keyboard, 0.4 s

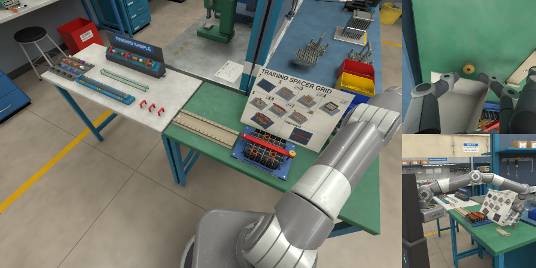R 677 765 525, -24 97 3, -24 -3 -97, 42, tips 0 -34 176, 30 125 157, 0 31 178, -30 124 157. Base. Camera 816, 0 81 58, 100 0 0

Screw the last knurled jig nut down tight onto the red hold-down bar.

> f24
